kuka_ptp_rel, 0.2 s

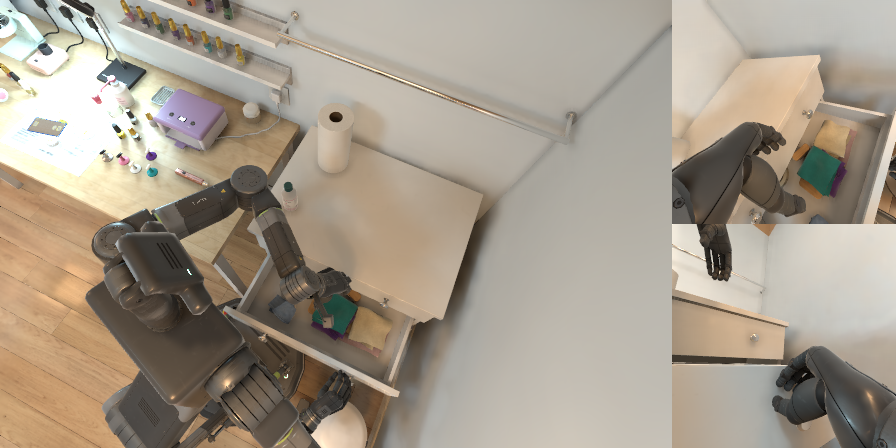R joints -1 50 -86 74 85 99 7, 215 -336 99, 86 28 -43, 52 -43 74, 13, tips 15 33 124, 21 59 124, 4 61 125, -12 62 122, -28 64 110. L joints 89 -7 -88 105 54 -95 97, 334 -175 381, -15 -4 -99, -96 25 14, 79, tips 15 0 125, 21 -94 126, 4 -94 126, -13 -95 122, -28 -96 106. Torso joints 215. Base. Camera 148 -302 1397, 33 25 -91, 69 -73 5

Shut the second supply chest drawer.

R: PTP_REL {A1 0.81, A2 -0.01, A3 0.44, A4 0.56, A5 0.14, A6 -1.20, A7 -0.52}
R: GRIP(14.4)
